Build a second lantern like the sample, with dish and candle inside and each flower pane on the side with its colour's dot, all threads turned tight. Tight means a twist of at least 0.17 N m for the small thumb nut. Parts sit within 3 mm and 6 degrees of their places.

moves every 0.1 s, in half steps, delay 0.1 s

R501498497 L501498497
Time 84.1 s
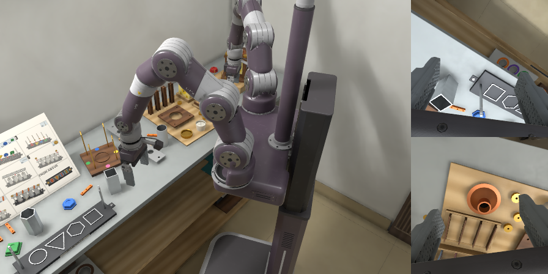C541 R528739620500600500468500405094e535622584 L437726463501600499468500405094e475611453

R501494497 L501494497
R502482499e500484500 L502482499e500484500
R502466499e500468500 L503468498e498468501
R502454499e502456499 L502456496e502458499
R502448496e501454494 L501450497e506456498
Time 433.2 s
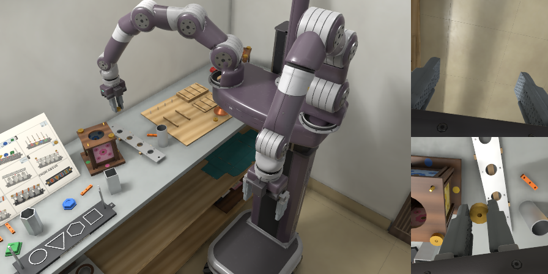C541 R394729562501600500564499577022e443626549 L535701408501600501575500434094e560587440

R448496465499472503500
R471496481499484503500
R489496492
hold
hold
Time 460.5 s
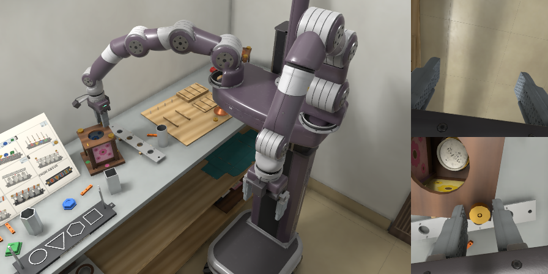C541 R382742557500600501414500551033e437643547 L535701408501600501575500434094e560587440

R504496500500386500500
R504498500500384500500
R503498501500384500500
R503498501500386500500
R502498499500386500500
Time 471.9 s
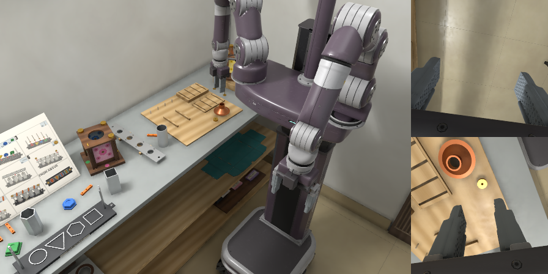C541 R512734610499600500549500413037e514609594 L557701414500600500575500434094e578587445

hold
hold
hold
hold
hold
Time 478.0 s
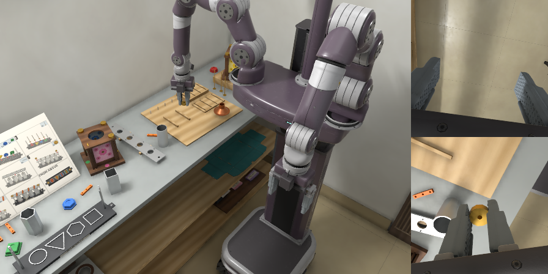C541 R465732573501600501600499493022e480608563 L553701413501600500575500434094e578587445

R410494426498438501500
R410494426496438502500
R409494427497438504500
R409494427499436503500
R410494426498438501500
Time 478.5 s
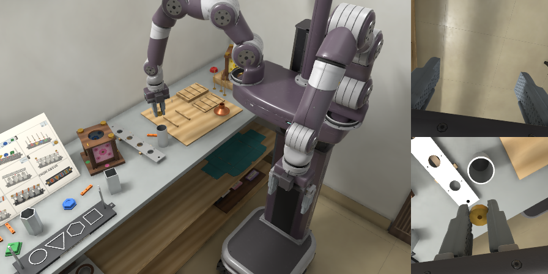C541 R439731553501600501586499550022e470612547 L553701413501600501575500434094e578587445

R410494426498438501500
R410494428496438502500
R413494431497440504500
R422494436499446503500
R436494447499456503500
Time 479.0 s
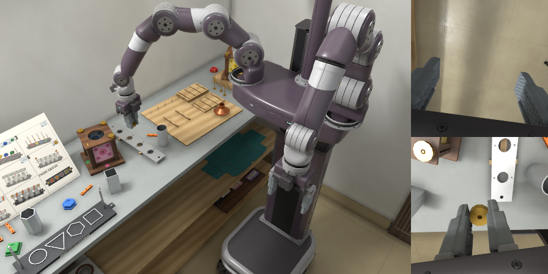C541 R415730534501600500545499589022e461623535 L553701413501600501575500434094e578587445

R455496462499468503500
R473496477498480501500
R491498491498492501500
hold
hold
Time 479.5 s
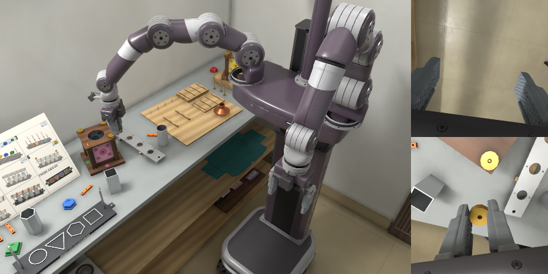C541 R406729527500600500525500597022e459628532 L553701413501600501575500434094e578587445

hold
hold
hold
R503496501
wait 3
B503497500
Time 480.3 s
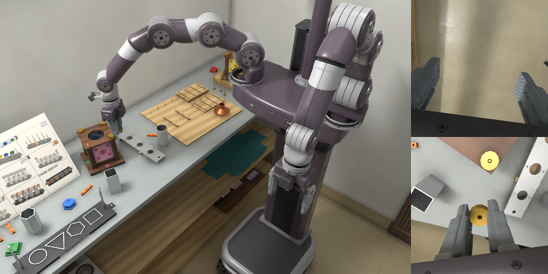C541 R406729527500600500525500597022e459628532 L553701413501600501575500434094e578587445

B512490500
B523480501
B532471501
B538467501
B538467500
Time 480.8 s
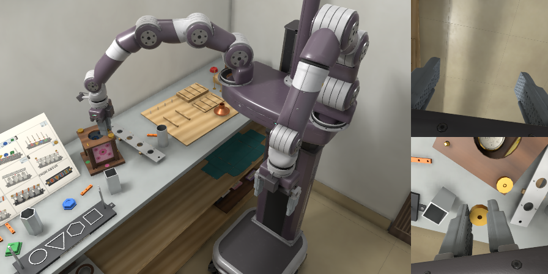C541 R388729524500600500525500597022e441628529 L536701411501600501575500434094e560587442

B532472500
B523480501
B511490501
hold
hold
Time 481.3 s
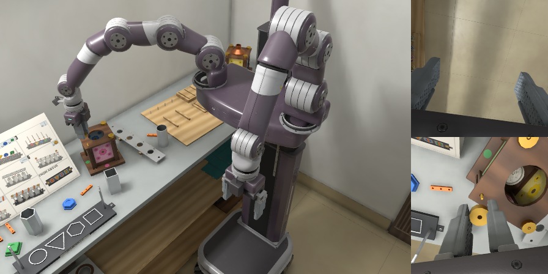C541 R374729522500600500525500597022e428626528 L522701409501600501575500434094e548586441

hold
hold
hold
hold
hold
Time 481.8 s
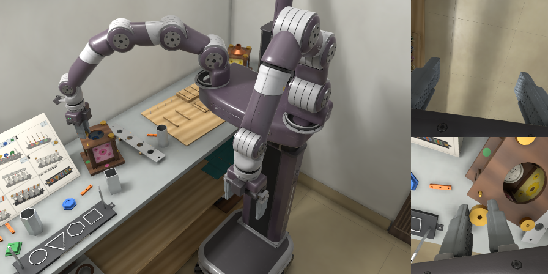C541 R374730522501600500525500597022e428628528 L522701409501600501575499434094e547587441

hold
R507494501
R502498499
R496514502
R493532503
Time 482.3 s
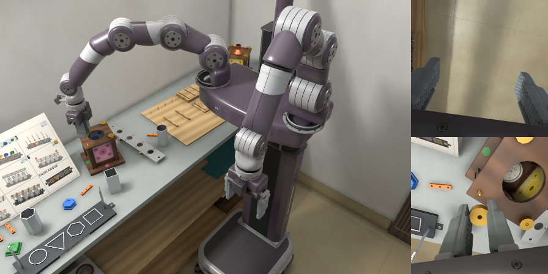C541 R374730522501600500525500597022e427629528 L522701409501600501575500434094e547587441

R493536503501502502500
R497530504
R503522501499500503500
R504516500
R503508501
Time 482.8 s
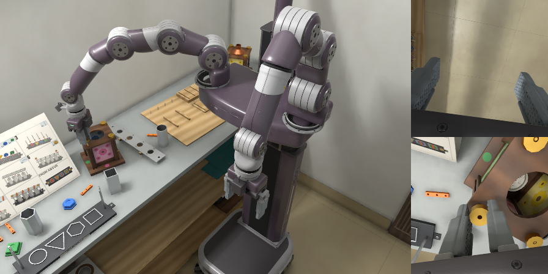C541 R373739523500600500525500597022e426636528 L522701409501600501575500434094e547587441

hold
hold
hold
R504498500
R506498499
R506500499
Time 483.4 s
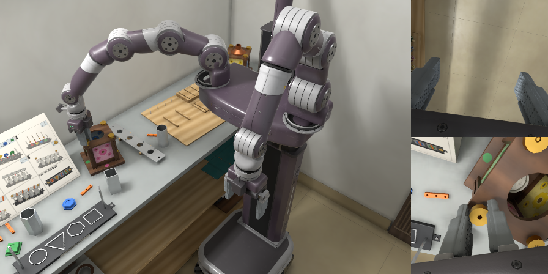C541 R373740523500600500525500597022e426636528 L522701409501600501575500434094e547587441

R505500497
R505502497
R504502500
R504504500
R503504501
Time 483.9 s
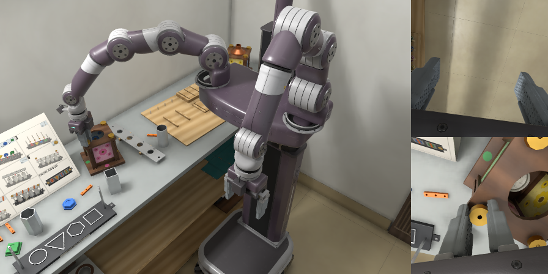C541 R373741522499600500525500597022e426637528 L522701409501600501575500434094e547587441

R502502499
hold
hold
hold
R503500501
R503506501500508500500
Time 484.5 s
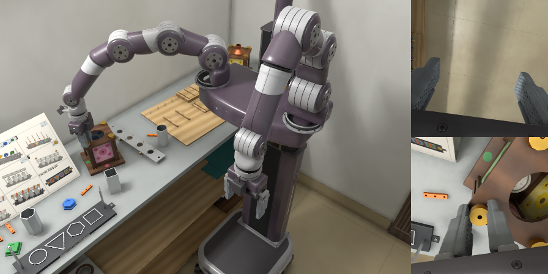C541 R373742522500600500525500597022e425638528 L522701409501600501575500434094e547587441

R503504501500548500500
R502502499500592500500
R504502498500610500500
R504502498500614500500
R504502498500614500500
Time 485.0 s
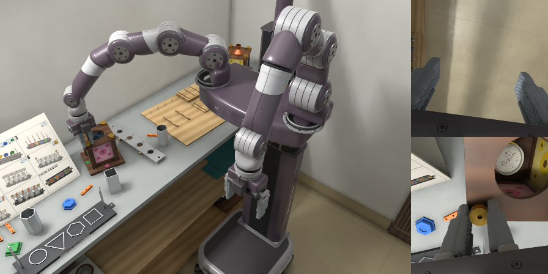C541 R374742523500600500587500549022e425639528 L523701409501600501575500434094e547587441

R502502499500614500500
R501502497498616501500
R501502497498616501500
R501502497498616501500
R501502497498614501500
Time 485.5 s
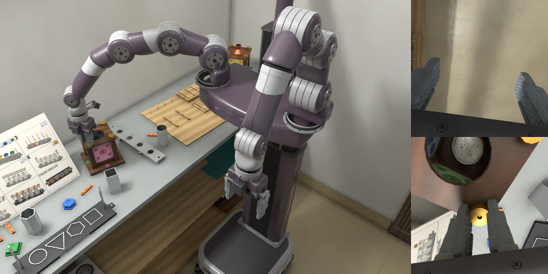C541 R374742523500600500583500444022e425639528 L523701409501600501575500434094e547587441

R501502497498614501500
R501502497498614501500
R499502498498614501500
R499502498498616501500
R499502498498616501500
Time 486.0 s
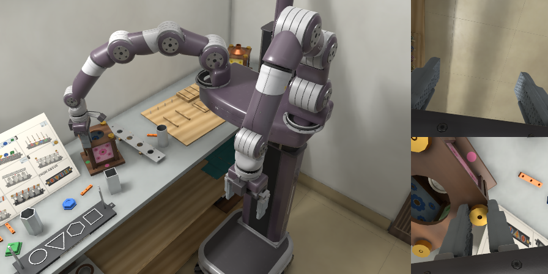C541 R374742522500600500488500401022e425639527 L523701409501600501575500434094e547587441

R499502498498614501500
R497502499498614501500
R497502499498614501500
R498502501498616501500
R498502501498616501500
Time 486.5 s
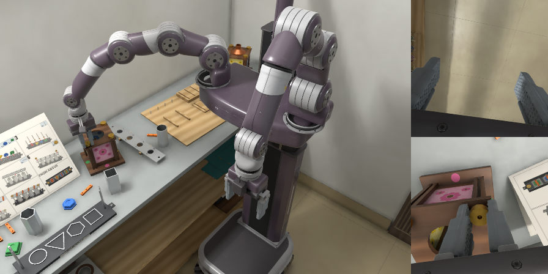C541 R374742522500600500406500465022e425639527 L523701409501600501575500434094e547587441

R498502501501616502500
R500502500501616502500
R501502502498616501500
R501502502498614501500
R501502502500614500500
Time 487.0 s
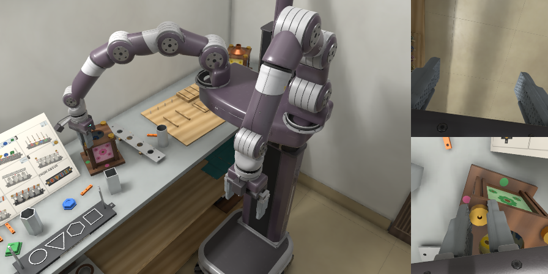C541 R373742522500600500426500567022e425639528 L522701409501600501575500434094e547587441

R501502502500608500500
R503502501500566500500
R503502501500522500500
hold
hold
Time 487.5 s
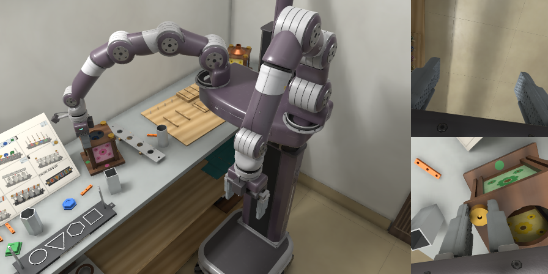C541 R373742522500600500469500595022e425639528 L523701409501600501575500434094e547587441

R503500501500494500511
R503498501500480500500
R503498501500442500500
R503496501501404502500
R504496500501386502500
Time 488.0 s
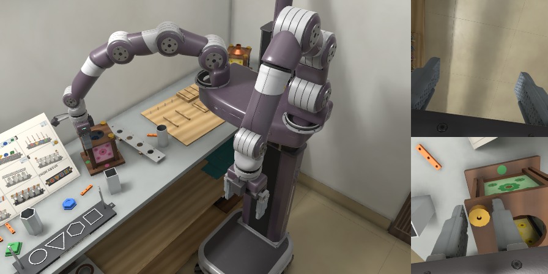C541 R373743522500600500433500574033e425639528 L522701409501600501575500434094e547587441

R504496500500384500500
R503498501500384500500
R502498499500386500500
R502498499500388500500
R503496501500386500500
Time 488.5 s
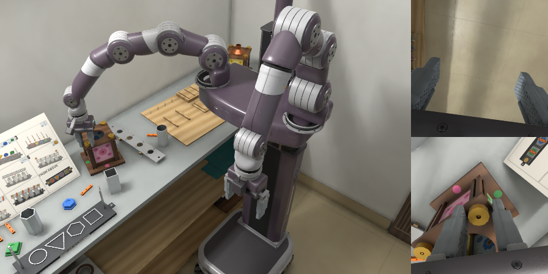C541 R373743522500600500404500473033e425639527 L522701409501600501575500434094e547587441

R503496501500384500500
R504498500500384500500
R504498500500384500500
R503498501500386500500
R503496501501386502500
